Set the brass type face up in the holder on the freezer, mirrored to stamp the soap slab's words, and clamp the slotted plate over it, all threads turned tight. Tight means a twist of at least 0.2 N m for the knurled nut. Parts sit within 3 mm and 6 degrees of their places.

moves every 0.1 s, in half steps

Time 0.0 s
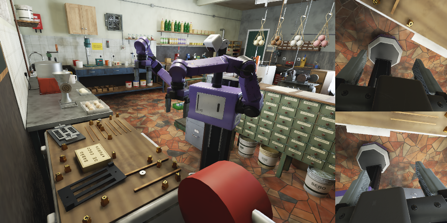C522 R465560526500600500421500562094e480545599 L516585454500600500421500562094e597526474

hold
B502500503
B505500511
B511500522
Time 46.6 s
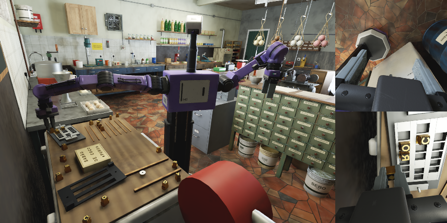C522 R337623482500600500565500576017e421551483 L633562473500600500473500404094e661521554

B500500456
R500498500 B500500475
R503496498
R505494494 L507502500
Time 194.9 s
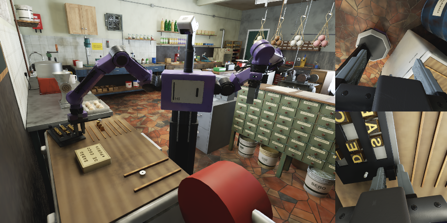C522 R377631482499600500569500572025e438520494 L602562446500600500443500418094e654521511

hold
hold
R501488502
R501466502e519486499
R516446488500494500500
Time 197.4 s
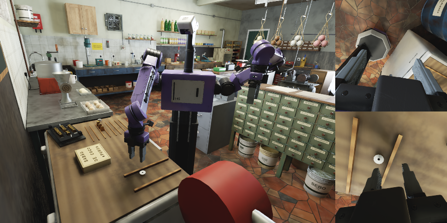C522 R472622413499600501409499541043e483520481 L602562446500600500443500418094e654520511

R550550466499476498500
R523546483499488498500e492532479
R505540494
R499528498
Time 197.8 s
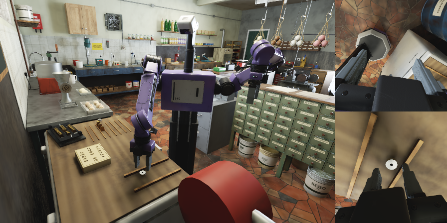C522 R479630408500600500405500531043e484527477 L602562446500600500443500418094e654520511

hold
hold
R501502502
hold
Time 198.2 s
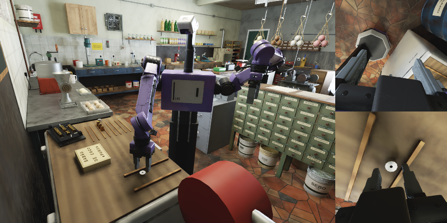C522 R479632408500600500405500531043e483528476 L602562446500600500443500418094e654520511

R500500500
R499500498500498500500
R499500498500484500500
R499500498500468500500
R499502498500444500500
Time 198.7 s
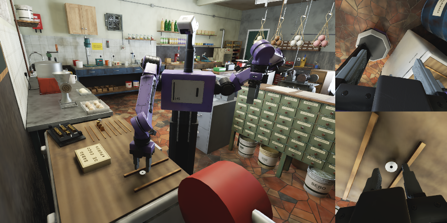C522 R479632408500600500403500524043e483528476 L602562446500600500443500418094e654520511

R499504498500422500491
R498504501500404500500
R500506500500394500500
R500506500500392500500
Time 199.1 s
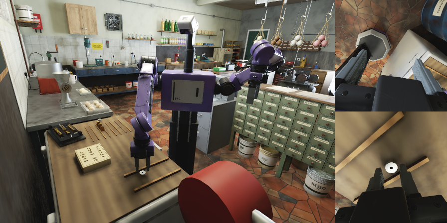C522 R479633408500600500403500477034e478528476 L602562446500600500443500418094e654520511

R500508500500400500500
R500518500500426500500
R498530501500456500500
R500534500500480500500
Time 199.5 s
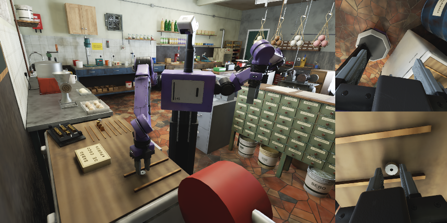C522 R479635408500600500424500435034e474530475 L602562446500600500443500418094e654520511

R500528500
R500518500
R500510500500500500465
hold
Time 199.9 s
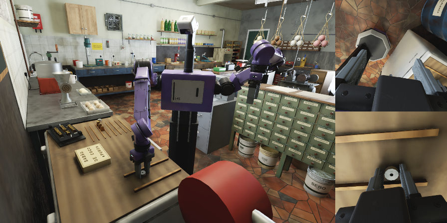C522 R479639408500600500426500433025e473532474 L602562446500600500443500418094e654520511

hold
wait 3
R500480500
R498454501
R497416502
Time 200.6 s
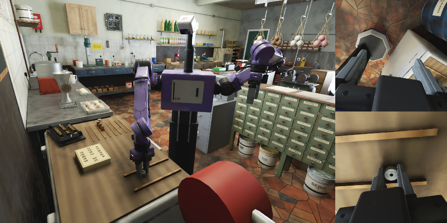C522 R479637408500600500426500433025e473531474 L602562446500600500443500418094e654520511

R489392508500496500500
R456396528500486500500
R418420550500476500500
R383454571500466500500
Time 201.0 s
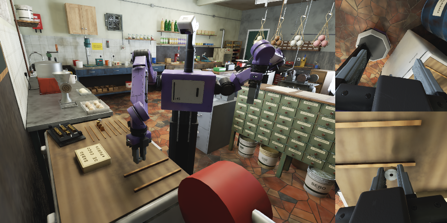C522 R473621411500600500430499429025e469520481 L602562446500600500443500418094e654520511

R368478580502460499500
R360492583503454500500
R361498585503448500500
R361500585501444502500
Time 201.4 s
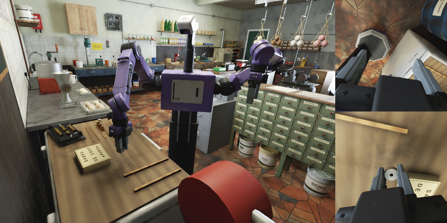C522 R451618424500600500449500414025e453513491 L602562446500600500443500418094e654520511

R362500586501442502500
R361500585500442500500
R360502586501440502500
R360502586501438502500
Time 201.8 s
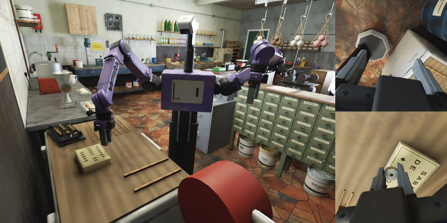C522 R429618437500600500480500402025e437512504 L602562446500600500443500418094e654520511

R361502585501438502500
R361500585501440502500
R361500585501442502500
R360502586501444502500e454524569
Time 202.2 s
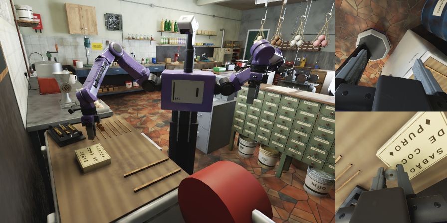C522 R406618451500600500514500401025e423517519 L602562446500600500443500418094e654520511

R360502586501446502500e477510547
R360500586501450502500e494500522
R362500582501454502500e498500507
R372504576501462502500e494508499
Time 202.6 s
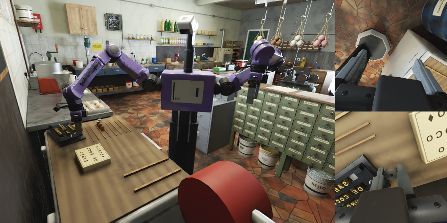C522 R384618464500600500542500409025e420518526 L602562446500600500443500418094e654520511

R390512566501468502500e490516493
R418522548501478502500e489518488
R447526532501484502500e487520489
R472528516e490518490
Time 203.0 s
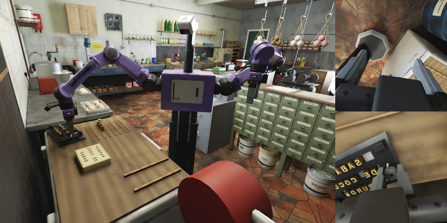C522 R369621474500600500555500416025e418521525 L602561446500600500443500418094e654520511

R488526507e491514494
R497518502e495510496
R500510500e496504498
hold
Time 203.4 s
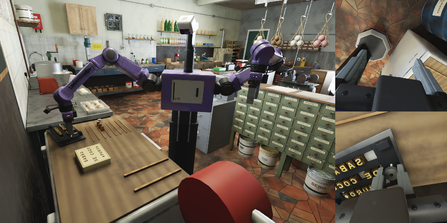C522 R367625474499600501556501417025e416523524 L602562446500600500443500418094e654521511

hold
hold
hold
R500502500
R500506500
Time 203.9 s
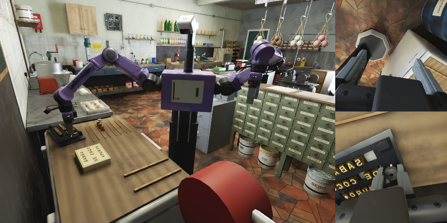C522 R367625474499600501556501417025e416523524 L602562446500600500443500418094e654520511

R501510502
R501512502
R501512502
R500514500
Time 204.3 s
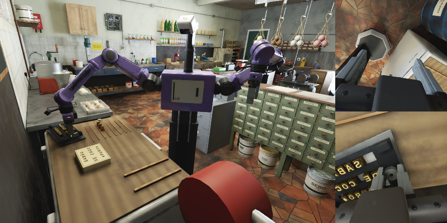C522 R367627475499600501556501417025e416524523 L602562446500600500443500418094e654520511

R500514500
R500514500
R500514500
R500512500
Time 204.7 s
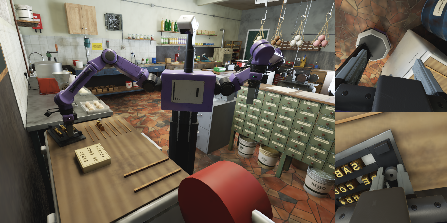C522 R367629474500600501556501417025e415525523 L602562446500600500443500418094e654520511

hold
hold
hold
hold
R501504502500516500500
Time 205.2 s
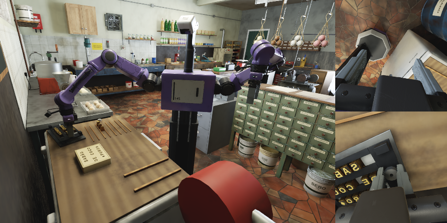C522 R367629474500600500556501417024e415525523 L602562446500600500443500418094e654520511

R501504502500540500500
R501502502498576501500
R501502502500608503500
R501502502500632503500
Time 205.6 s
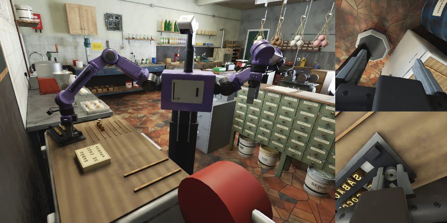C522 R367630474499600500517500401024e417524519 L602562446500600500443500418094e654520511

R501504502500642500500
R501502502500646500500
R501502502500646500500
R501502502500646500500
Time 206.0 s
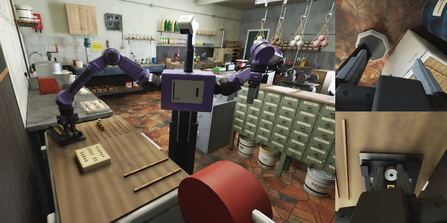C522 R367630474499600500441500420024e422522511 L602562446500600500443500418094e654520511

R501504502498646501500
R501502502498646501500
R500502503498646501500
R501502502498646501500
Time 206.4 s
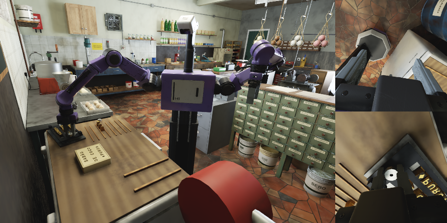C522 R367630474500600500401500488024e427522503 L602562446500600500443500418094e654520511

R501502502498648501500
R501502502500648503500
R501502502500646503500
R501502502500646503500
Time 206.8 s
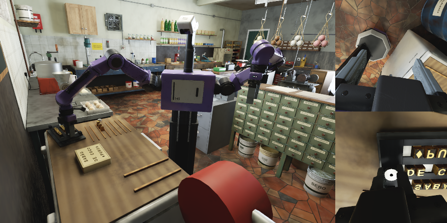C522 R367630474499600500423499564024e431524497 L602562446500600500443500418094e654520511

R501502502498646501500
R501502502498646501500
R501502502500646500500
R501502502500646500500
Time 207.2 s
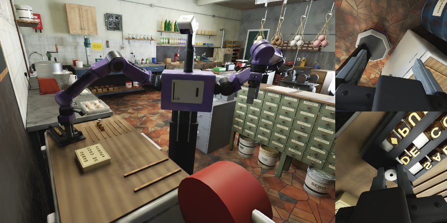C522 R367630474499600500494500600024e434526492 L602562446500600500443500418094e654520511

R501500502498646501500
R501502502498646501500
R501502502498646501500
R501502502498646501500
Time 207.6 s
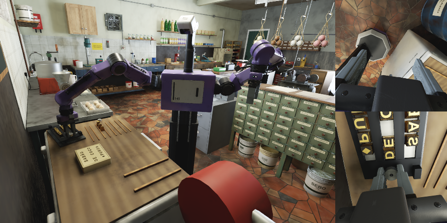C522 R367630474499600501561500579024e437529488 L602562446500600500443500418094e654520511

R501502502498646501500
R501500502498626501500
R500500500500592503500
R500500500500554503500
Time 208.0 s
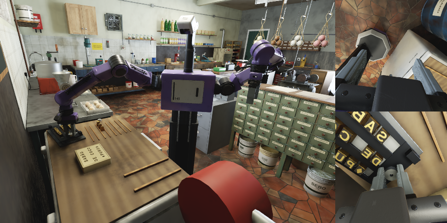C522 R367630474500600501599500515024e438531485 L602562446500600500443500418094e654520511

R500500500500526503500
hold
hold
hold
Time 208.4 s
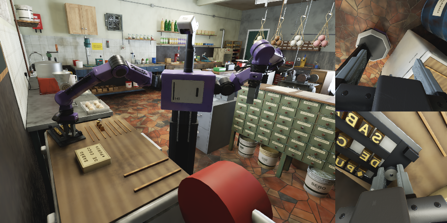C522 R367630474500600501600500507024e439532485 L602562446500600500443500418094e654520511

R500500500498500501510
R500502500500500500505
hold
R500500500
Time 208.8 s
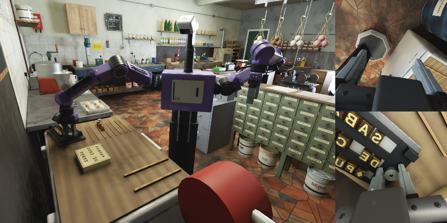C522 R367630474500600501600500507029e439532485 L602562446500600500443500418094e654520511

hold
R500500500500484500500
R500500500500458500500
R500500500500424500500e496492508
R500500500500392500500
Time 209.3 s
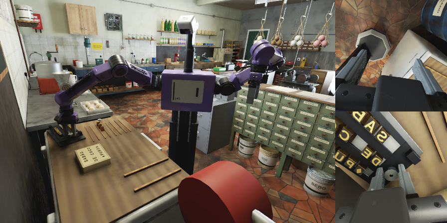C522 R367630474500600501597500526029e438531485 L602562446500600500443500418094e654520511

R501500502500370500500
R500500500500360500500
R501500502502356499500e485484523
R500498500502354499500
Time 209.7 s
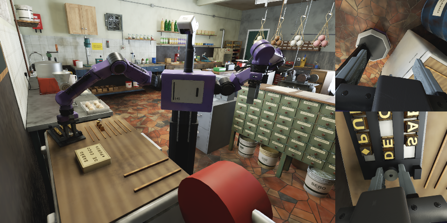C522 R367630475499600500554500584029e436528489 L602562446500600500443500418094e654520511

R500498500502354499500
R500498500502354499500
R500500500502354499500
R500500500502356499500
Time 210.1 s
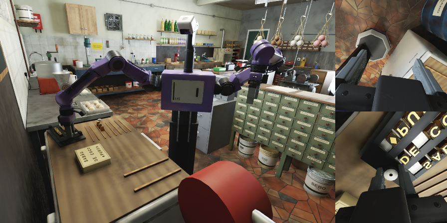C522 R367630475499600501475499597029e433525494 L602562446500600500443500418094e654520511

R500500500502356499500e478486534
R500500500500356500500
R500500500500354500500
R502500499502354499500
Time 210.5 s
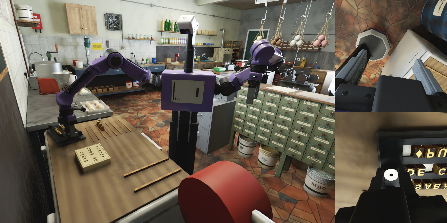C522 R367630475499600500412499548029e428523500 L602562446500600500443500418094e654520511

R500500500502354499500
R500500500502356499500
R500500500502356499500
R500500500502356499500
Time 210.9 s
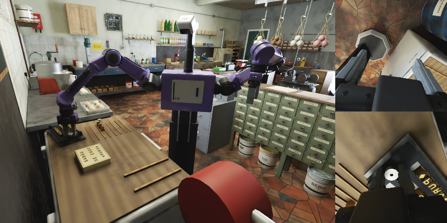C522 R367630474499600501405500469029e423522508 L602562446500600500443500418094e654520511

R500500500500354500500e474504546
R500500500500354500500
R500500500500356500500
R500500500502356499500
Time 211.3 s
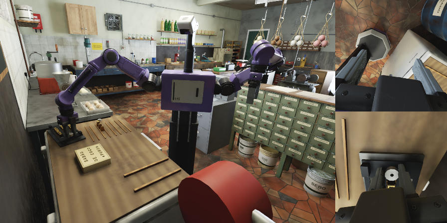C522 R367630474499600500458500409029e419523516 L602562446500600500443500418094e654521511

R500500500502356499500e474514546
R500500500502356499500e478514538
R500500500500376500500
R500504500500408500500
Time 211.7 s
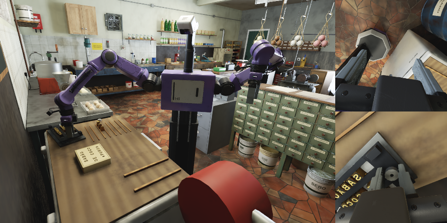C522 R367630475499600501535501406029e415526523 L602562446500600500443500418094e654520511

R502504499500446500500
hold
R500500500
R500500500500498500471
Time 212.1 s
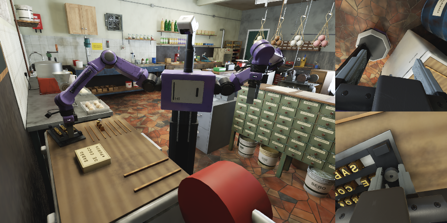C522 R367631474499600500556501417029e414527525 L602562446500600500443500418094e654520511

hold
hold
hold
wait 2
R500500500500526500500
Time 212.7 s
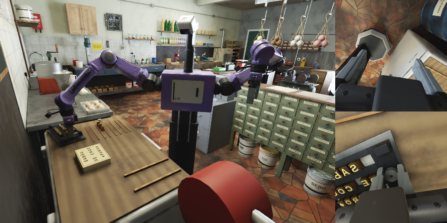C522 R367631474499600500556501417026e414527525 L602562446500600500443500418094e654520511

R500500500500556500500
R501500502500594500500
R501500502498620501500
R501500502498636501500
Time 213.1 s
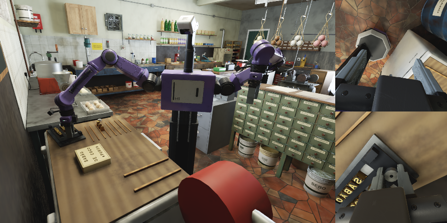C522 R367631474499600500518501402026e416525521 L602562446500600500443500418094e654520511

R501500502498642501500
R501500502498644501500
R501500502498644501500
R501500502500644503500
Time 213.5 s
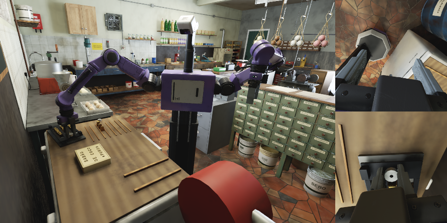C522 R367631474499600500434500425026e421523512 L602562446500600500443500418094e654520511

R501500502501644502500
R500498503500646500500
R501498502498646501500
R501498502498646501500
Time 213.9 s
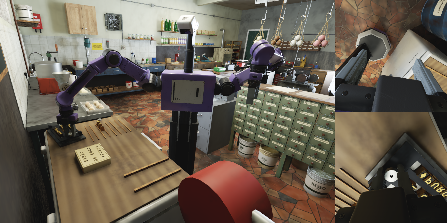C522 R367631474500600500401500487026e426523504 L602562446500600500443500418094e654520511

R501498502500644503500e534510448
R501498502501644502500
R501498502501644502500
R501498502500646503500
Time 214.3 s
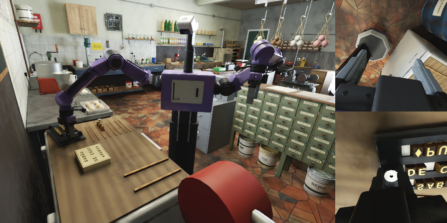C522 R367631474500600500422499563026e430525497 L602562446500600500443500418094e654521511

R501498502500646503500
R501498502500646503500
R501498502498644501500e524520462
R501498502498644501500
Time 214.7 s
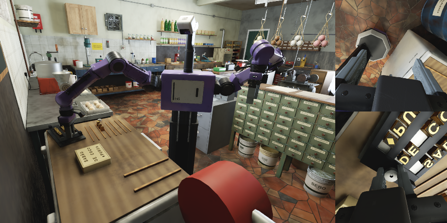C522 R367631474499600500503500600026e434527491 L602562446500600500443500418094e654521511

R501498502498644501500
R501498502498646501500
R501498502498646501500
R501498502498646501500e518518477
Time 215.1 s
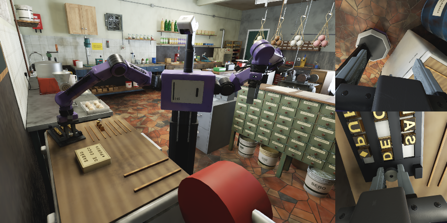C522 R367631474500600501568500574026e437530487 L602562446500600500443500418094e654520511

R501498502498640501500
R501498502500612503500
R500498500500576503510
R500498500500542503504
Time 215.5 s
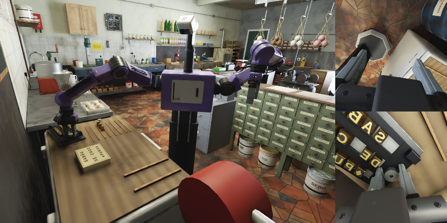C522 R367631474500600501599500512036e439533484 L602562446500600500443500418094e654520511

R500498500500514503500
R500500500500480500500
R500500500500446500500
R500500500502410499500e494492509
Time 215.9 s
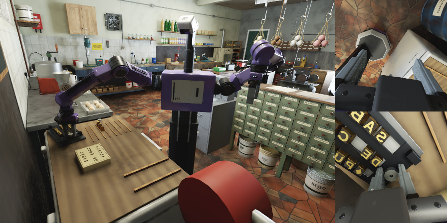C522 R367631474499600500597501524030e439532484 L602562446500600500443500418094e654520511

R500500500502382499500
R501500502502364499500
R500498500502356499500e485482521
R500498500502354499500
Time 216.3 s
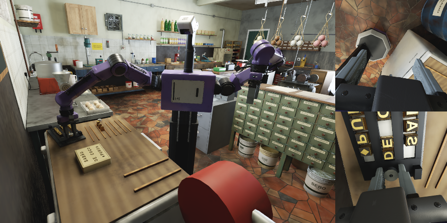C522 R367631475499600501555500584030e437530487 L602562446500600500443500418094e654521511

R500500500502354499500
R500500500502356499500e482484526
R500500500502356499500
R500500500502356499500
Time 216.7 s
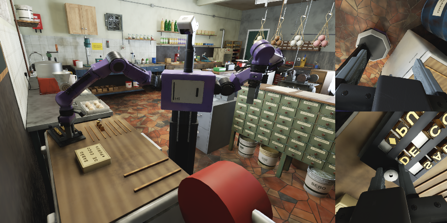C522 R367631474499600501477499597030e434527491 L602562446500600500443500418094e654521511

R500500500502354499500
R500500500502354499500e478484534
R500500500502354499500
R500500500502356499500
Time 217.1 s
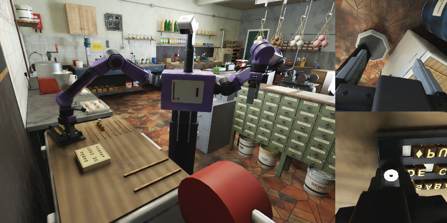C522 R367631474499600501413499550030e430525497 L602562446500600500443500418094e654520511

R500500500502356499500
R500498500502356499500
R500498500502354499500
R500500500502354499500e474496546
